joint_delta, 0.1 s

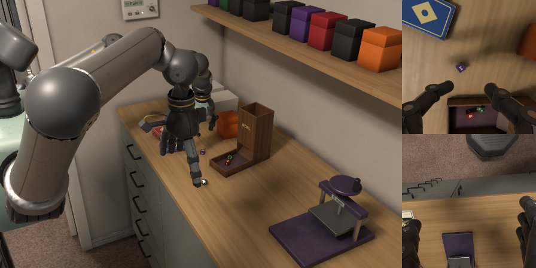R joints 169 38 -136 117 -80 55 58, 399 -263 1214, 0 0 -100, 0 100 0, 126, tips 0 -75 145, 23 74 147, 0 74 147, -23 74 147. L joints 113 14 -125 62 -75 23 -36, 690 209 989, 11 12 -99, 98 15 12, 40, tips 0 30 145, 23 -103 129, 0 -28 147, -23 -102 129. Torso joints 702. Camera 112 -949 1724, 38 78 -50, 90 -44 0

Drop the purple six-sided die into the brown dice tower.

R501498500498499502498500i500500500m500500500 L474504505475499515568501t500500500i500500500m500500500 T499
